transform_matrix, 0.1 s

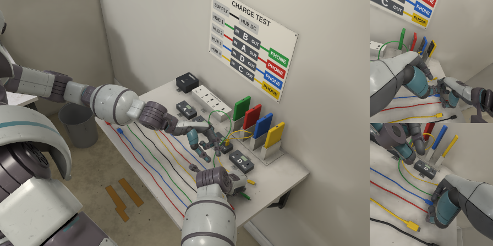R 594 -272 802, 0 0 -100, 100 0 0, 8, tips 24 38 133, 26 79 135, 8 54 93. L 597 -157 925, -2 -84 -54, -100 -2 6, 11, tips 22 -36 153, 23 -80 155, 9 -54 93. Base. Camera 73 -696 1882, 41 55 -73, 80 -60 0
right matrix: 0.001 1.000 -0.004 0.594 1.000 -0.001 0.003 -0.272 0.003 -0.004 -1.000 0.802; gripper: 0.008; thumb: 0.024 0.038 0.133; index: 0.026 0.079 0.135; middle: 0.008 0.054 0.093
left matrix: 0.055 -0.998 -0.016 0.597 -0.544 -0.017 -0.839 -0.157 0.837 0.055 -0.544 0.925; gripper: 0.011; thumb: 0.022 -0.036 0.153; index: 0.023 -0.080 0.155; middle: 0.009 -0.054 0.093
base: 0.000 0.000 0.000

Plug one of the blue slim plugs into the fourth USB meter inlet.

right matrix: 0.002 1.000 -0.004 0.594 1.000 -0.002 0.003 -0.272 0.003 -0.004 -1.000 0.802; gripper: 0.007; thumb: 0.024 0.040 0.133; index: 0.026 0.077 0.135; middle: 0.008 0.055 0.093
left matrix: 0.055 -0.998 -0.015 0.597 -0.544 -0.017 -0.839 -0.157 0.837 0.055 -0.544 0.925; index: 0.023 -0.081 0.155
